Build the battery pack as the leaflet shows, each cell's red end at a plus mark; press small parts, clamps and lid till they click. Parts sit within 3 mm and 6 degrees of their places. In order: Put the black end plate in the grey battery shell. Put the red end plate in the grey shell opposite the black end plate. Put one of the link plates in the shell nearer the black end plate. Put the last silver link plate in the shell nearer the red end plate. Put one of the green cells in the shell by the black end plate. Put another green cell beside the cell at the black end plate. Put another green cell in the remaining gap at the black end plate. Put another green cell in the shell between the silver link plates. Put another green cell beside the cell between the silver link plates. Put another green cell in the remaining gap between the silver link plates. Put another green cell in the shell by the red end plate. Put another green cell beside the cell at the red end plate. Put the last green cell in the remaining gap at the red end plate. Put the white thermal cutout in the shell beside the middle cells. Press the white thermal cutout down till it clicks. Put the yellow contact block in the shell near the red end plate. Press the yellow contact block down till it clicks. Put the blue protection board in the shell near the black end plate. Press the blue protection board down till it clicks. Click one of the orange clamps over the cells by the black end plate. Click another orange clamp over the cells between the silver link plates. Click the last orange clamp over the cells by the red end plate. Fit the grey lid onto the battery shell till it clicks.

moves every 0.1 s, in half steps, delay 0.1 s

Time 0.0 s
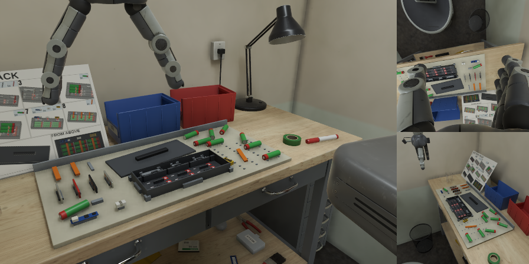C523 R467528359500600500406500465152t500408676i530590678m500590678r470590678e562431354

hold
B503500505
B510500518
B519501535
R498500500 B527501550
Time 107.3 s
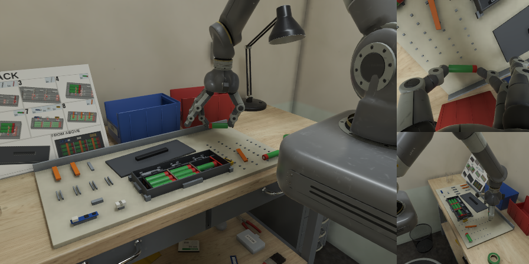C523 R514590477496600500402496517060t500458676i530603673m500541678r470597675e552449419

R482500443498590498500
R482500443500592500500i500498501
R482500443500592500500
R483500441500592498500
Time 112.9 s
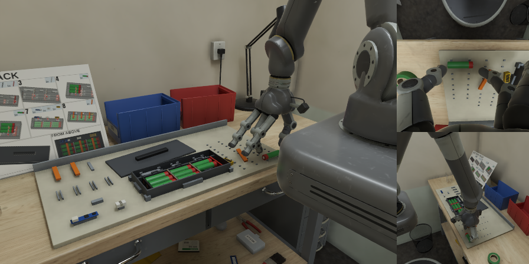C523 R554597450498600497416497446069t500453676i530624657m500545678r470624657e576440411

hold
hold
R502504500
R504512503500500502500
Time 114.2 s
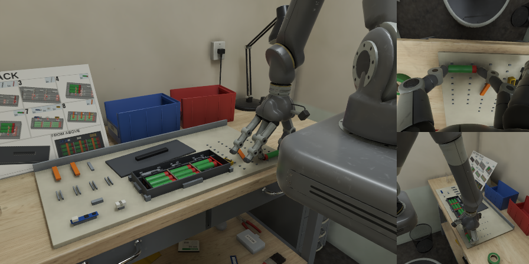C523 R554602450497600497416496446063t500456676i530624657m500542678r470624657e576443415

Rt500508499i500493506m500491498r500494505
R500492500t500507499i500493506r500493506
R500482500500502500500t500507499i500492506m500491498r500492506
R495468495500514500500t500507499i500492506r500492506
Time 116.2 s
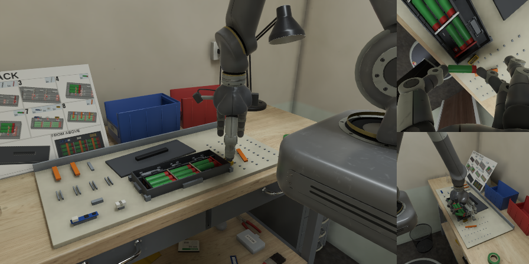C523 R519590432501600503519497598060t500456676i530595676m500540678r470595676e541435386

R453514475500590500500
R459514478500574500500
R472510486500550500500
R487506494500528500500
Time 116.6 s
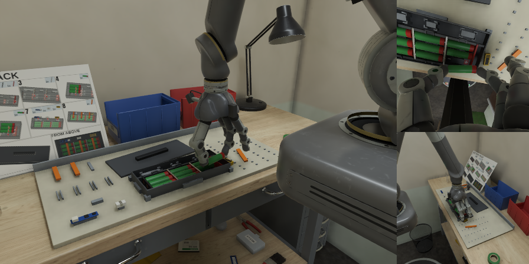C523 R508594426503600502579497561060t500456676i530595676m500540678r470595676e528439379

hold
hold
R500498500500500502500
hold
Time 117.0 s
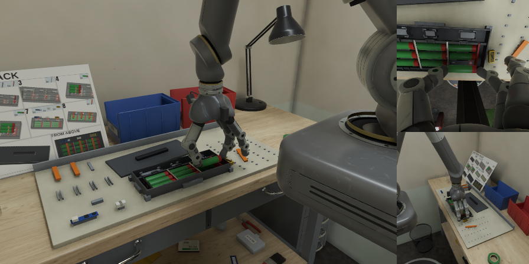C523 R507594426503600502584497555060t500456676i530595676m500540678r470595676e527440379

R500500500500500500500
R500504500
R500508500500502500500
R500512500
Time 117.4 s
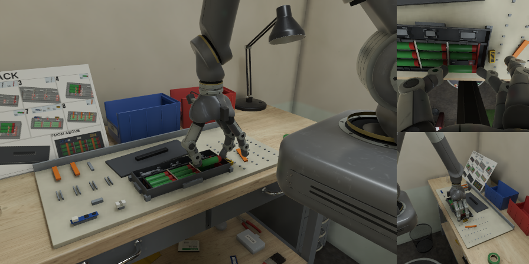C523 R507595425502600502584497554060t500456676i530595676m500540678r470595676e526440380

R500512500
R500512500t500503500m500495500
R500508500500500500500t500499500m500499500
Rt500498500m500502500
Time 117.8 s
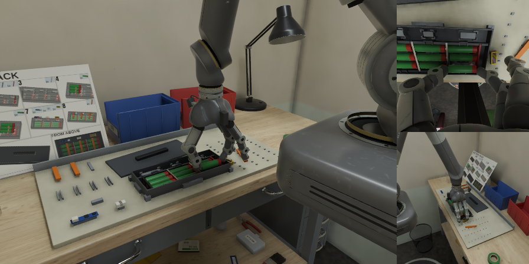C523 R507597425502600501584497553061t500456676i530595676m500541678r470595676e525442381

Rt500498500
hold
Ri500508496m500502500r500508496
Ri500517491r500517491
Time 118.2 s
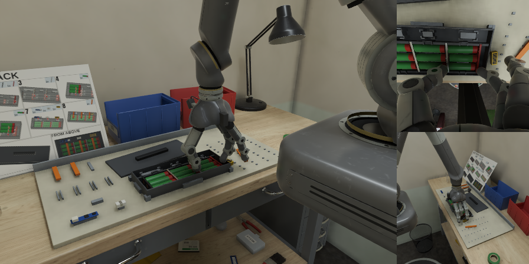C523 R507598425502600501584497553064t500455676i530595676m500542678r470595676e525442381

Ri500517491r500517491
Ri500516490r500516489
R500498500i500514489r500513490
R500492500i500511491r500511491
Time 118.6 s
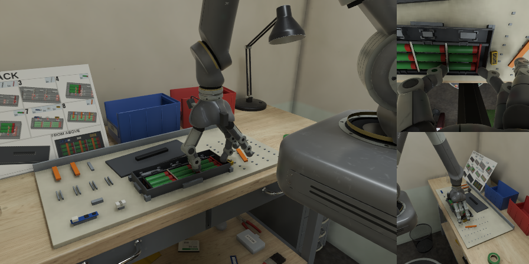C523 R507598425502600501584497553066t500454676i530615665m500543678r470614665e525441381

R493484493t500508500i500508493m500492500r500509493
R478476483t500512500m500488500
R453474465500500498500t500512500m500488500
R425474444t500512500m500488500
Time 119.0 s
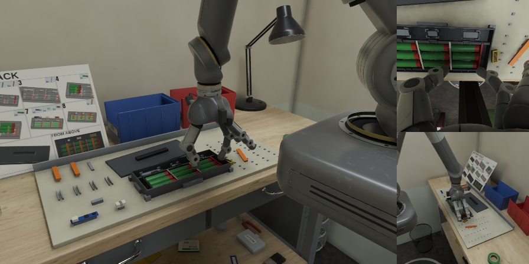C523 R504593423502600501585497553051t500461676i530624657m500536678r470625657e526440375

R406482429t500503499m500495499r500499501
R398492424500500498500t500512497i500495504m500482495r500497503
R397504422t500505500i500501500m500496500r500499500
R395514421500498500500t500510498i500498502m500487496r500498501
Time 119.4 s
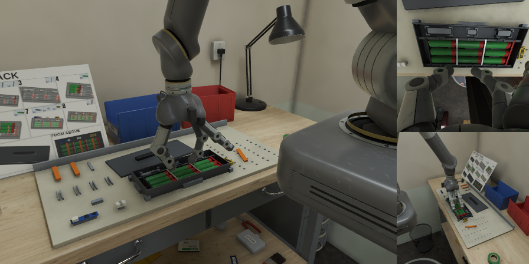C523 R483590407504600502584495553027t500471675i530623658m500522676r470624658e519442361

R398522424500498500500t500500501i500502498m500505502r500502498
R402526427t500505499i500499501m500492498r500500501
R418524439500500500500t500498502i500502499m500507503r500502499
R446516457t500498501
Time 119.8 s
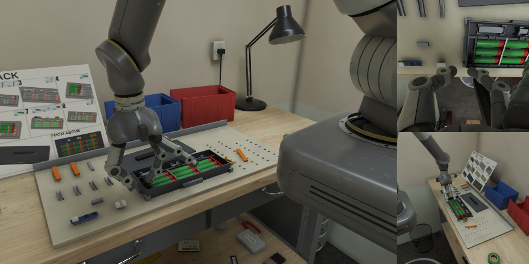C523 R461595391505600502584494554019t500476675i530623658m500518676r470625657e508451351

R471508477
R489502492
Rm500501500
Ri500502498
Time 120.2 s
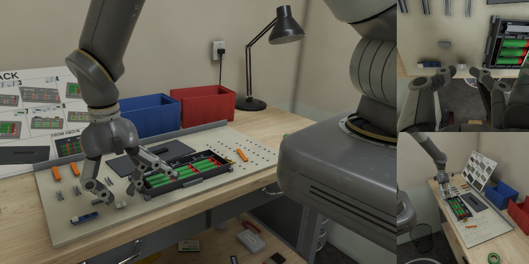C523 R455597386505600503584494554027t500474676i530623659m500524678r470624658e506453350

hold
hold
hold
R502500502
hold
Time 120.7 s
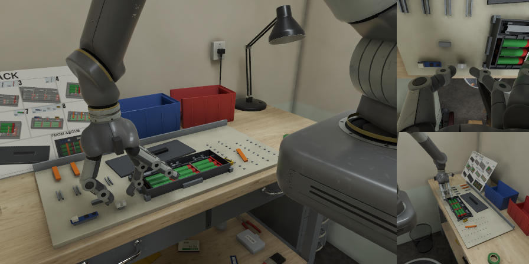C523 R455597386505600502584494554028t500473676i530623659m500525678r470624658e506453350

hold
hold
R500506500500498500500
R500512500
R502516500
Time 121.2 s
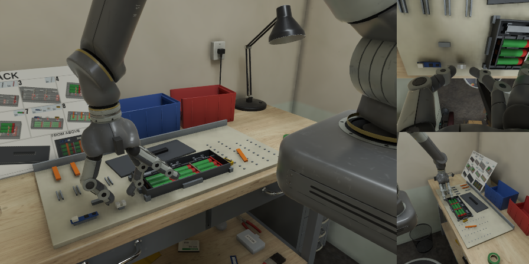C523 R455597386505600502584494554028t500473676i530623659m500525678r470624658e506453350

R502516498502500500500
R500514500i500503497
R500510500t500504500i500502498m500496500
Rm500495500
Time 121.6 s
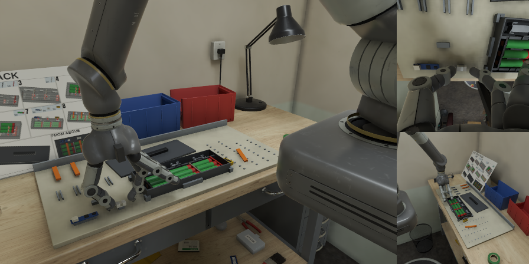C523 R455601386505600503584494555028t500473676i530623659m500525678r470624658e504455350

Rt500505500
Rt500505500m500495500
R500500500m500495500
Rt500501500m500497499
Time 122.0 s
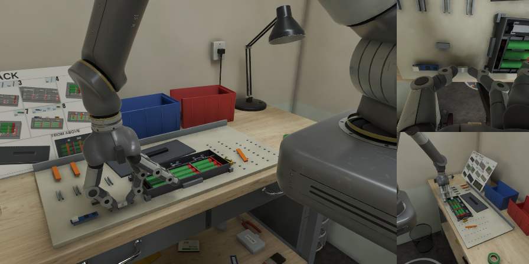C523 R455601386505600503584494555019t500478676i530622660m500520678r470624658e504456350

Rt500503498i500499500m500493497r500498502
Rt500504498i500496504r500493505
R500500500t500506498i500494505m500492497r500491507
R500492500i500495504r500492506
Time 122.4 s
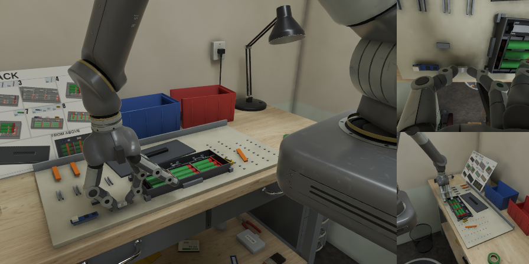C523 R455602386505600503584494555017t500478676i530618663m500519678r470619662e504456350

R502482502i500495504r500492506
R512470516i500496503r500492505
R523462536i500497502r500492505
R542462569r500493504
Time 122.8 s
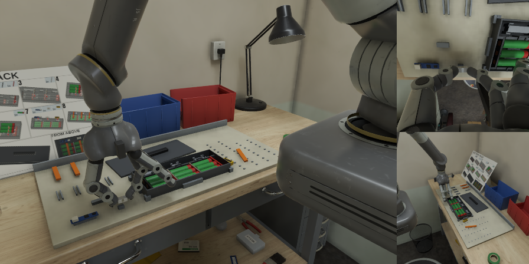C523 R456598388505600503584494555017t500479676i530613667m500519678r470611668e506453350

R558470596r500492504
R568486609i500498501
R570504612
R568516609i500497502r500498501
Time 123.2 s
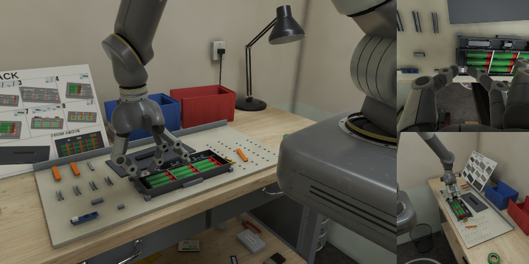C523 R468592407505600503584494555017t500479676i530611668m500519678r470602673e512448361

R563518603i500496502
R547514576
R529508547500502500500
R513504520i500496502
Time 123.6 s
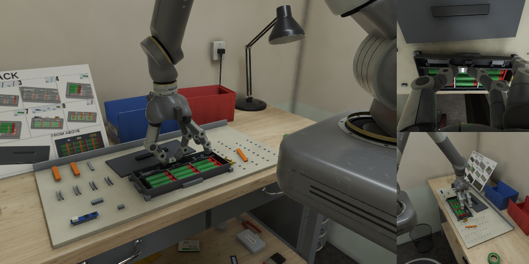C523 R482595429505600503584495555017t500479676i530605671m500519678r470600673e513449376

Ri500495502
R500500500
hold
R500502500
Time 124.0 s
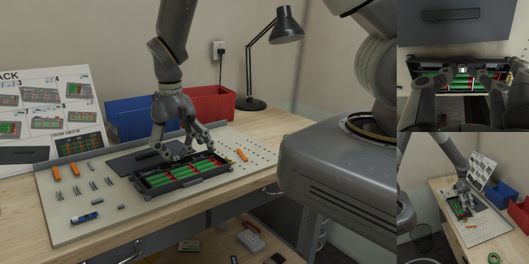C523 R483596431505600503584495554017t500479676i530600673m500519678r470600673e513449377

R498510500
R498516500
R498514500
R498510500
